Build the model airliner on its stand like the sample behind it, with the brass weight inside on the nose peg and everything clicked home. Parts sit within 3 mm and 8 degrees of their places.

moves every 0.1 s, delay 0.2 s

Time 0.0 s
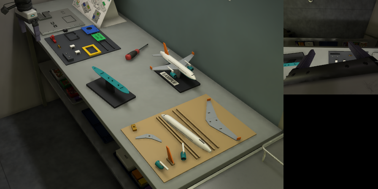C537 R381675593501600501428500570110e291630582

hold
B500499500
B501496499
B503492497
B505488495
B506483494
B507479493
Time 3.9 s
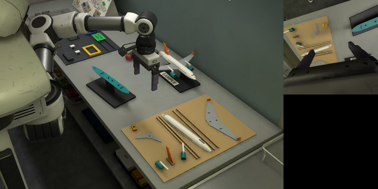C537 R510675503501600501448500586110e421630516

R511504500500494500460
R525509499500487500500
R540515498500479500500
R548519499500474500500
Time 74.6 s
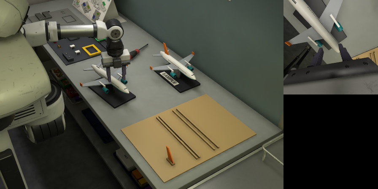C537 R483697534500600501599500510040e396635509

R524498458499538500500
R524499458499537500500
R525499459499537500500e523509512
R524500459500537499500e525509511
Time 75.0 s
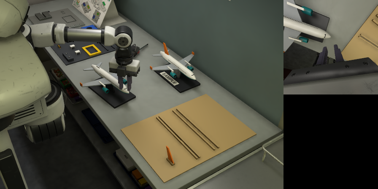C537 R492696517500600500591500458022e403636513

R524500459500538499500
R524501458499538500500
R525501458499537500500
R525501458499537500500
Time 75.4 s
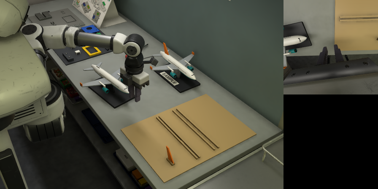C537 R502696500501600500558500418022e414638517

R524501459500537500500
R524502459500538500500
R524503459500538499500
R524503459499537499500
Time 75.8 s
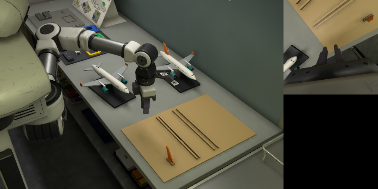C537 R512697483500600500509500400022e431640519

R524504459499537500500
R524505459500537500500
R524506459500537500500
R523506461500536499500
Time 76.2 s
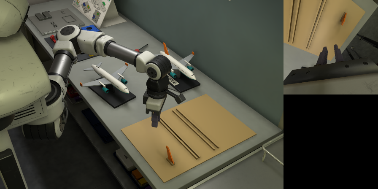C537 R521698466500600499458499409022e450642518

R521508466499531499500
R517510472500525500500
R511513481500516500500
R505514490500509500500
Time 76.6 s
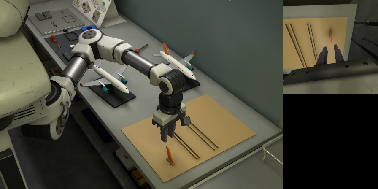C537 R530701451500600499421500438022e466645514

R502510497
hold
hold
hold
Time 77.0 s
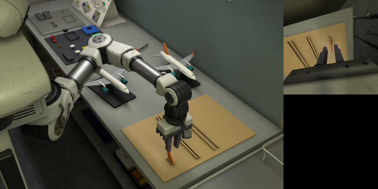C537 R532705447500600500415500448022e470647513

R500507500500501499500
R500515499
R500522499
R500524499e502516501
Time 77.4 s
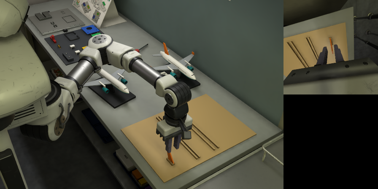C537 R532708447501600500414500449022e470648513

R500523499
R500519499
R500513500
R500508500
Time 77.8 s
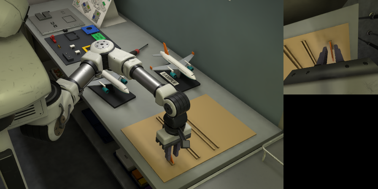C537 R532717447500600500414500449022e471653513

hold
hold
hold
R500500500500500500478
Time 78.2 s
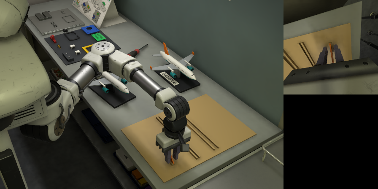C537 R532719447500600500414500449022e471654513

hold
hold
hold
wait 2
R500498500
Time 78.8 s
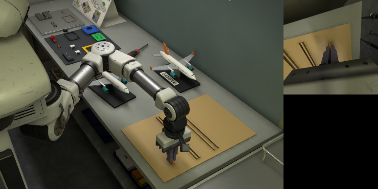C537 R532719447500600500414500449003e471654513

R500491500
R499483501
R497479504
R494479509
R488482520
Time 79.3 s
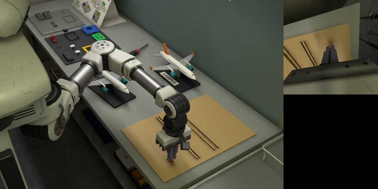C537 R532715447501600500414500449003e470652513

R481484531500499500500
R475485540500498500500
R472486544500498500500
R471487546500498501500
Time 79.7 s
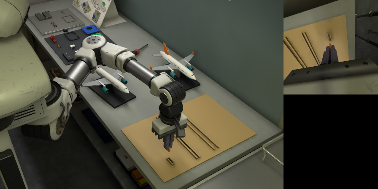C537 R526707456501600500415501448003e456648518

R470489547500498501500
R470489548
R470490548500498500500e447505499
R470490548500498500500
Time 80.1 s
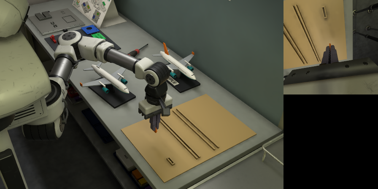C537 R515702475501600500416500446003e433647521

R470491547500498500500
R470491547500498501500
R471492547500498501500
R471493548500498500500
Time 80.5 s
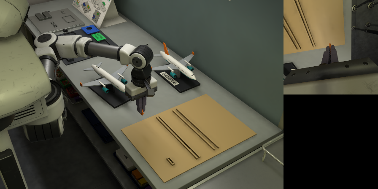C537 R503698494501600499417500444003e413649519

R470493548500498500500
R470493548501498500500
R470493548501498500500
R470494548500498500500e476492488
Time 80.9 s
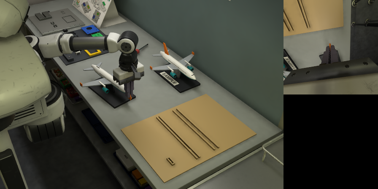C537 R491695514500600499419500441003e400650514

R470494548500498500500e480484488
R470494548e485486490
R470494548501498500500
R470496548
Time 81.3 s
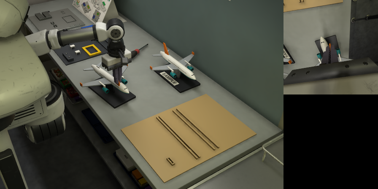C537 R479693533501600499421500439003e391646510

R470497548500498501500
R471498547500498501500
R472499544501498500500
R476502538501498500500
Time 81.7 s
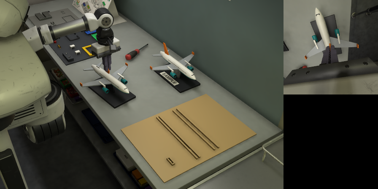C537 R467691553500600499422499437003e389646509

R481506530
R489511519
R495514509
R499510503
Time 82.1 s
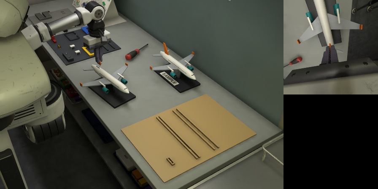C537 R458692567500600499423500436003e390648509

hold
hold
hold
R500501501
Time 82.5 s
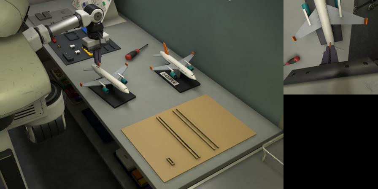C537 R458695569500600500423500436003e390649509

R500503502500499500500
R500504502
R500504501
R500504500
R500504499
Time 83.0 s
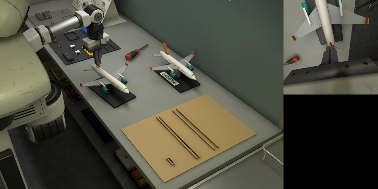C537 R458697569500600500424500435003e390649510

hold
R499501499
hold
R498501499
